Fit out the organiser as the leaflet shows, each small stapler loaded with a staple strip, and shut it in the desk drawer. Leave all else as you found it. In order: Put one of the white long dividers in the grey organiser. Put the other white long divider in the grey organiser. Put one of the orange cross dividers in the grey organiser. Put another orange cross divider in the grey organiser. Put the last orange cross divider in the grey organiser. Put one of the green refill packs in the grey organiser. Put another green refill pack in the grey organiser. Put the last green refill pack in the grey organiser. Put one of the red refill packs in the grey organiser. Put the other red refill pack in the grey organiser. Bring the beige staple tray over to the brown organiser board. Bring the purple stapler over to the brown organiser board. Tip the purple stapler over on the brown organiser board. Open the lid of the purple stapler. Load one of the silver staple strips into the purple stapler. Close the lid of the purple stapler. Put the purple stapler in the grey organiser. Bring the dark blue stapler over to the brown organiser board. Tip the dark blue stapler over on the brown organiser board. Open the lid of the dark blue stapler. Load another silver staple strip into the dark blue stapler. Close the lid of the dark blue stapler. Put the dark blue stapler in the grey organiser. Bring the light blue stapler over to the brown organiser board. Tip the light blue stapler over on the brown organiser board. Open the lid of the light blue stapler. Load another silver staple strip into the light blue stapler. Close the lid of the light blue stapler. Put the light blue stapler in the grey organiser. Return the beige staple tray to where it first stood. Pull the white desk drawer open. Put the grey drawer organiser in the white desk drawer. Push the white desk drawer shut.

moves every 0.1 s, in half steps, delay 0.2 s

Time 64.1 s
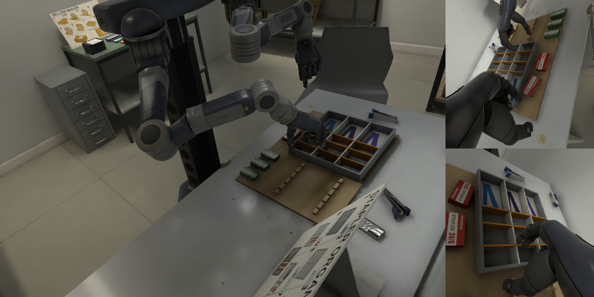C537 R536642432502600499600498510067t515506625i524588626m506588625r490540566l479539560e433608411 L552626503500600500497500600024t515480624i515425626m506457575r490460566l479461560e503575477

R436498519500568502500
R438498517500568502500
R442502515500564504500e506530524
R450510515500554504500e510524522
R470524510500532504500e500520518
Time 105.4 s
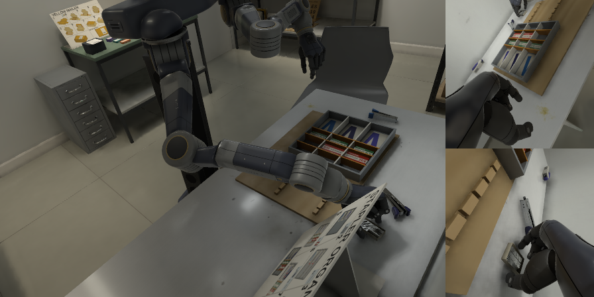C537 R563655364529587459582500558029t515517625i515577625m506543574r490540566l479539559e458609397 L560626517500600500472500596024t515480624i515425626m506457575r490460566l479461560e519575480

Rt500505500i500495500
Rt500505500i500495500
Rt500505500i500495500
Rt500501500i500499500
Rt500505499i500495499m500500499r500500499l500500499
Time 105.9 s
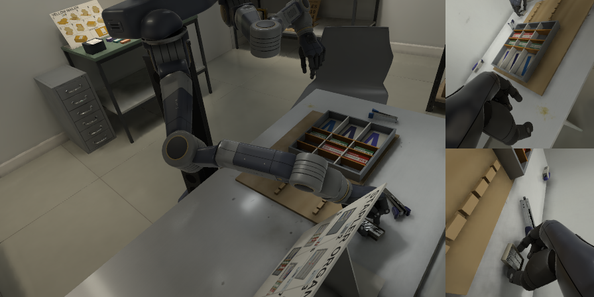C537 R563655364529587459582500558017t515524625i515570626m506543574r490540566l479539559e458609397 L560626517500600500472500596024t515480624i515425626m506457575r490460566l479461560e519575480

R500496502t501506498i501494498m500500497r500500497l500500498
R500480502t501507498i501492498m500500497l500500497e500486492
R500458504m500500497r500500497e496478486
R498430506t500507499i500494499m500500497r500500497l500500498e496470482
R494416512m500500497r500500497l500501498e492466482
R488428528506506502500
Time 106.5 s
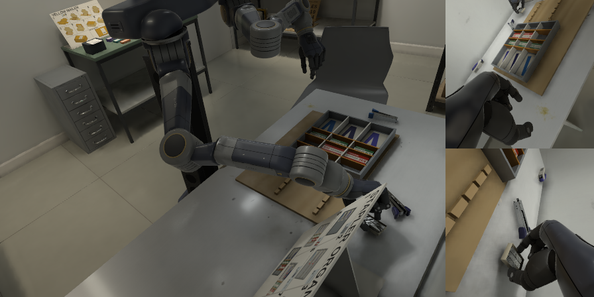C537 R563647364529587459582500558016t515525624i515569625m506544570r490540562l479539556e457604394 L560626517500600500472500596024t515480624i515425626m506457575r490460566l479461560e519575480

R481454548512512504500i501493499m500501498r500501498l500501498
R475472566516516506500
R469482576518518508500
R469486578520520508500e476502500
R469488580520520508500e478500500
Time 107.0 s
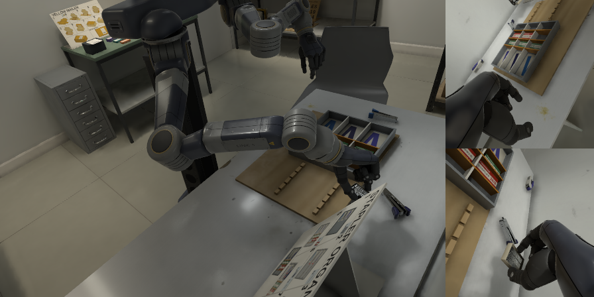C537 R557635378521592466588498548016t515525625i515569625m506544567r490541559l478540553e450602393 L560626517500600500472500596024t515480624i515425626m506457575r490460566l479461560e519575480

R467486580518520508500
R467488580520518508500
R469488580520518508500
R469488580520520508500
R467488580520520508500e494504502
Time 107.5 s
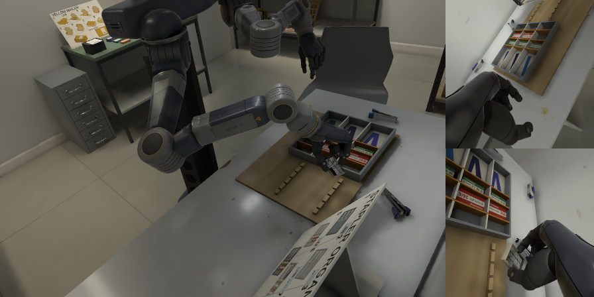C537 R547632400509598481595497530016t515525625i515569625m506544567r490541559l478540553e445603394 L560626517500600500472500596024t515480624i515425626m506457575r490460566l479461560e518575480

R467488580518518508500
R467488578518518508500
R471488574518518508500
R483492546512512504500
R494496516
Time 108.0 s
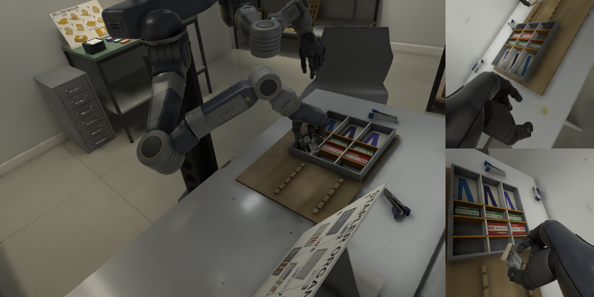C537 R538629422500600498599500512016t515525625i515569625m506544567r490541559l478540553e444606395 L560626517500600500472500596024t515480624i515425626m506457575r490460566l479461560e518575480

hold
hold
hold
B499500499
B496496490
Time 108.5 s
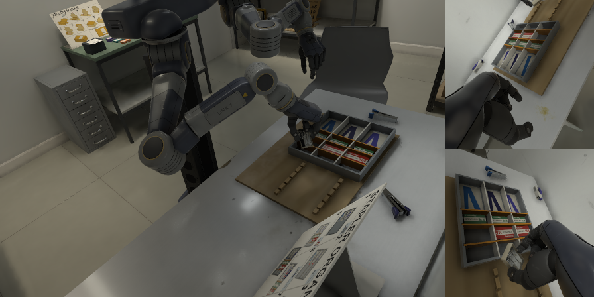C537 R537629424500600500599500510016t515525625i515569625m506544567r490541559l478540553e444606395 L560626517500600500472500596024t515480624i515425626m506457575r490460566l479461560e518575480

B489489473
B481482456
B475478446
B473476442
B475478445
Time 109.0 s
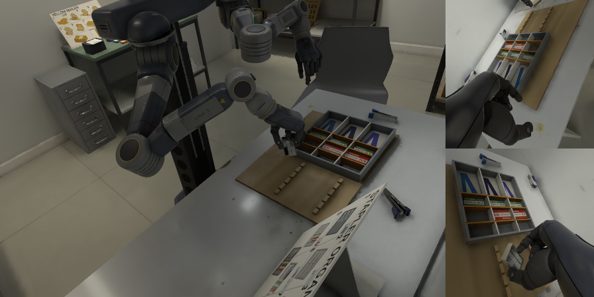C537 R516629413500600500600500498016t515525625i515569625m506544567r490541559l478540553e419606395 L549626502500600500484500599024t515480624i515425626m506457575r490460566l479461560e504575470

B481483456
B489489473
hold
hold
hold
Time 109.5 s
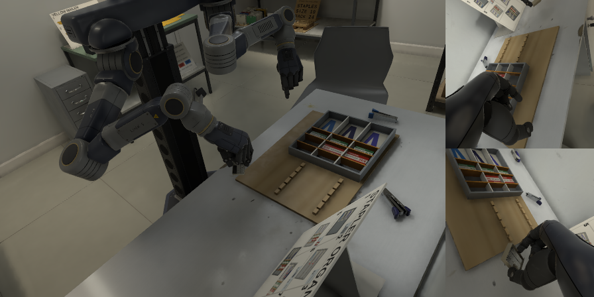C537 R489628403500600500599500485016t515525625i515569625m506544567r490541559l478540553e392606399 L534626487500600500498500600024t515480624i515425626m506457575r490460566l479461560e486575462

hold
hold
hold
hold
hold
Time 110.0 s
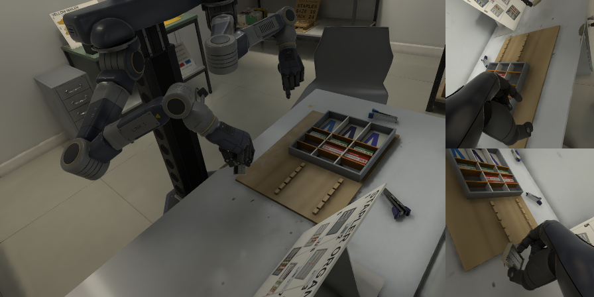C537 R489628403500600500599500485016t515525625i515569625m506544567r490541559l478540553e392606399 L535626487500600500498500600024t515480624i515425626m506457575r490460566l479461560e486575462

hold
hold
L502496502500498500500
L508494500500494498500e496506500
L512494500500492498500e496514500
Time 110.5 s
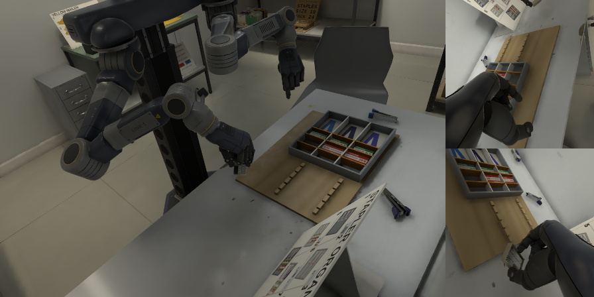C537 R490628403500600500599500485016t515525625i515569625m506544567r490541559l478540553e392606399 L535626487500600500497500600024t515480624i515425626m506457575r490460566l479461560e486575462

L514492500500490498500e496514500
L518488498498486496500e500514504
L522486494498484496500e498516504
L524482492498484496500e494522502
L524478490496482496500e496522504
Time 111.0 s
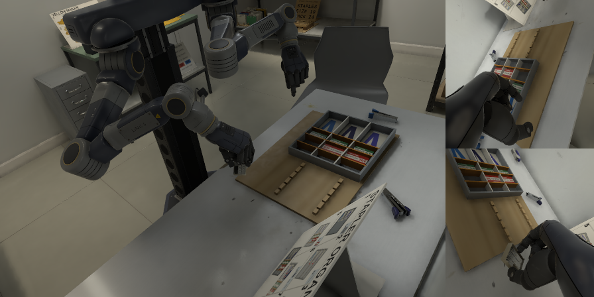C537 R490629403500600500599500485016t515525625i515569625m506544567r490541559l478540553e392607399 L540623486503600500486501599024t515480624i515425626m506457575r490460566l479461560e485579462

L526476488494480494500e496524506
L528472484492480494500e494526504
L526468478490480494500e492530506
L524464474488478494500e492534510
L522460470486478494500e492536512
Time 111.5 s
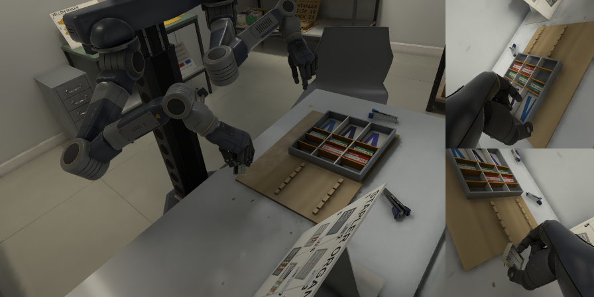C537 R490629403500600500599500485016t515525625i515569625m506544567r490541559l478540553e392607399 L547616481508600495468507594024t515480624i515425626m506457575r490460566l479461560e483586464

L520456466482480496500e494536510
L514452460480482498500e496536512
L509450456478484498500e496540514
L503450452474484500500e498542516
L495450448472486502500e498544520
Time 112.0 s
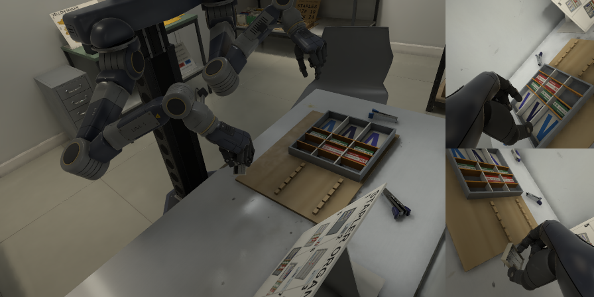C537 R490628403500600500599500485016t515525625i515569625m506544567r490541559l478540553e392606399 L552603469513597481451523584024t515480624i515425626m506457575r490460566l479461560e482596467

L489452446470490506500e504546522
Rt499506499r499501500 L485454444470494510500e512548524
L481460446470496514500e518550528
L477470448468496520500e520552534
L475480450468498526500e524552540
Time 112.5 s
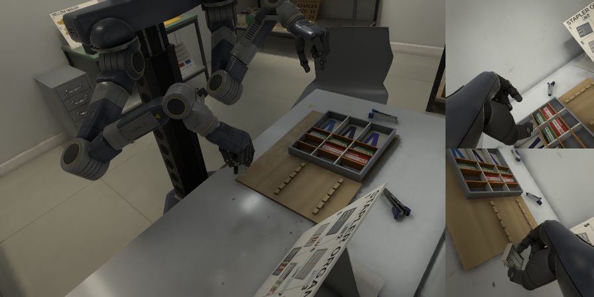C537 R490628403500600500599500485017t514525625i515569625m506544567r490541559l478540553e392606399 L549590452509590456442540571024t515480624i515425626m506457575r490460566l479461560e484609473

L475488456472500532500e531554544
L474498462474502538500e537554550
L474508470477504546500e539554556
L476514478481504552500e541550561
L478516486483504554500e543548567
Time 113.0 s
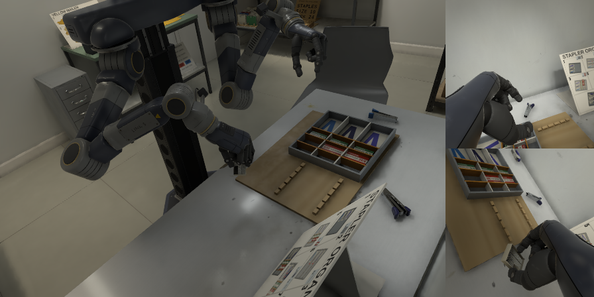C537 R490629403500600500599500485017t514525625i515569625m506544567r490542559l478540553e392607399 L541587439481574436429535562024t515480624i515425626m506457575r490460566l479461560e493624486

Rt501507499 L478516492489504552500e545542567
L480506498494504538500e549528559
L484494500500506516500e551512545
L488488500504506496500e552500531
L492486502506506482500e552494525
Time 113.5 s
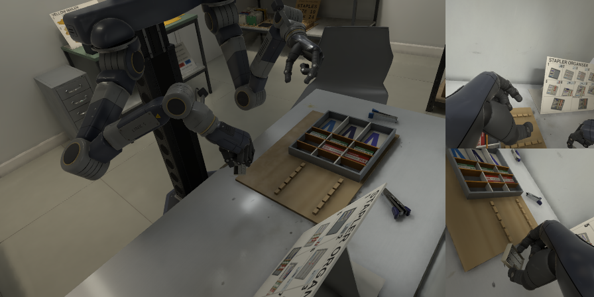C537 R490628403500600500599500485016t514525625i515569625m506544567r490542559l478540553e392606399 L534589436453557432423511563024t515480624i515425626m506457575r490460566l479461560e506633502

L494490504508506476500e554490523
L496496504512504474500e552488525
L498502506514504474500e552486527
L498510508516504474500e548486531
L500518512516504476500e546486535
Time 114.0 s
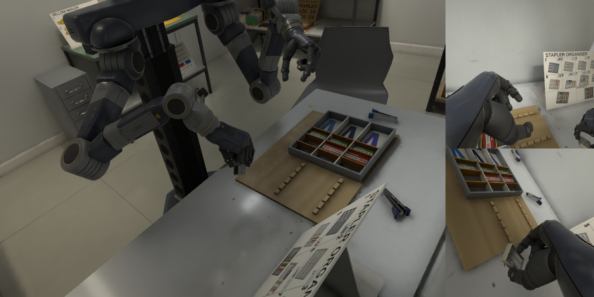C537 R490628403500600500599500485016t514525625i515569625m506544567r490542559l478540553e392606399 L533589437464572441430520568024t515480624i515425626m506457575r490460566l479461560e520630510

L502524514518504478500e542486537
L504530514520502478500e540486537
L506534516520502480500e536486540
L506536520520502482500e535486542
L508540524520502484500e531486542
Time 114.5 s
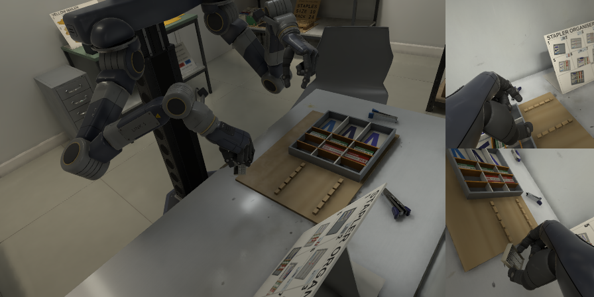C537 R490629403500600500599500485016t514525625i515569625m506544567r490542559l478540553e392607399 L535597440480588456436522574024t515480624i515425626m506457575r490460566l479461560e532626520

L508542526520502486500e527486542
Rt502507499 L508542526520500488500e522484540
L510542526520500490500e520484538
L510542528520500492500e518486536
L508540530520500492500e514486534
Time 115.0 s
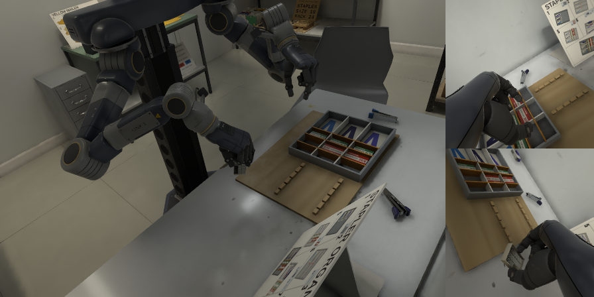C537 R490628403500600500599500485016t515525625i515569625m506544567r490542559l478540553e392606399 L538609447492596475439516578024t515480624i515425626m506457575r490460566l479461560e539623532

L508536530518500494500e512486532
L506534528516500496500e510488530
L506532526514500496500e508490528
L506528524512500496500e508492524
L504524522512500496500e508492520
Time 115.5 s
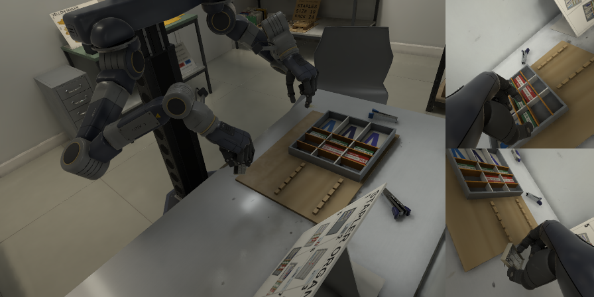C537 R490628403500600500599500485016t516525625i515569625m506544567r490542559l478540553e392606399 L540620456498600491440506580024t515480624i515425626m506457575r490460566l479461560e541619541

L502520520510500498500e504492516
L502516516508500498500e502494514
L500512514e502496510
L500508510504500500500e502498506
Le502498500
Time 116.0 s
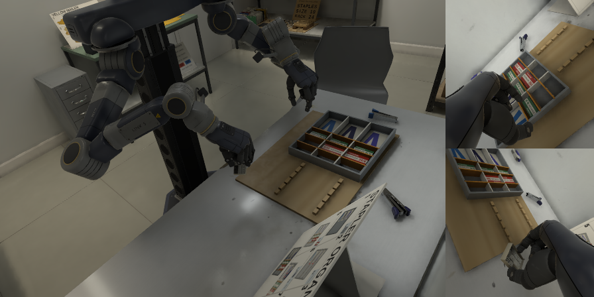C537 R490629403500600500599500485016t516525625i515569625m506544567r490542559l478540553e392607399 L541626461500600499440501580024t515480624i515425626m506457575r490460566l479461560e542618546

hold
Rt500507498
hold
hold
hold
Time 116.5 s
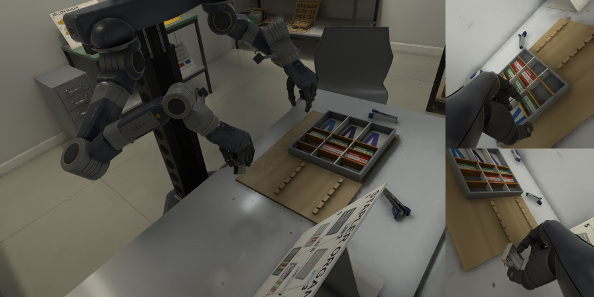C537 R490628403500600500599500485016t515525625i515569625m506544567r490542559l478540553e392607399 L541626461500600500440500580024t515480624i515425626m506457575r490460566l479461560e543618546

hold
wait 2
R528512530482498502500 L480522496500524500500
R561526559466494504500 L462548490500550498500
R573530571460492504500 L458558491498556498500
R573528571460494502500 L462552490498552500500e478514530
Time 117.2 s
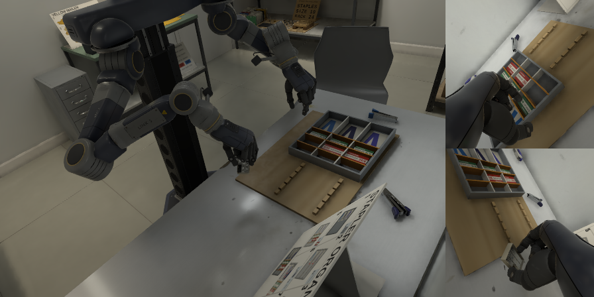C537 R496632409498599488599500487016t515525624i515569625m506544567r490542559l478540553e401606396 L537631460500600501456500590024t515480624i515425626m506457575r490460566l479461560e540621549

R571530571460494502500 L474530494500534500500
R567530565462494502500e630490512
R553530549470494502500e598492517 L498500502
R532532534480496502500e562500519
R514532518490498500500
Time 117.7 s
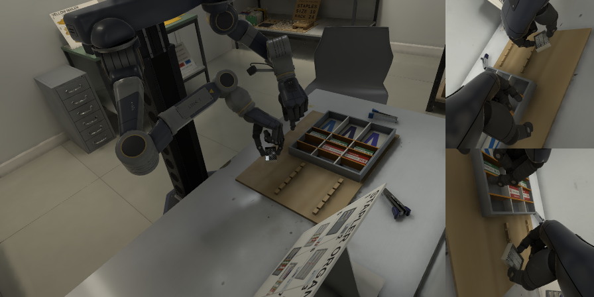C537 R515640425497589454600500493016t515525624i515569625m506544567r490542559l478540553e433604397 L532639458501600500480500598024t515480624i515425626m506457575r490460566l479461560e537622553

R502530506
R498530500
R498528500
R498518500
hold
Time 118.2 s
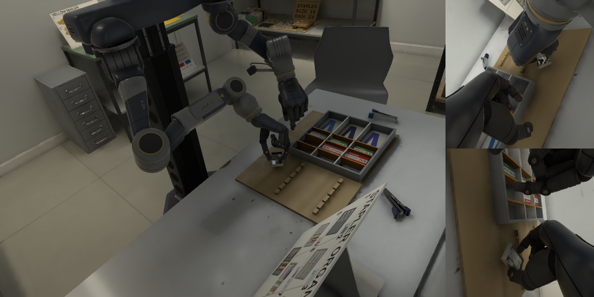C537 R517648427497587450600500494016t515525624i515569625m506544567r490542559l478540553e435607400 L532639458501600500480500598024t515480624i515425626m506457575r490460566l479461560e537622553

Rt499506499
hold
hold
hold
R498498500
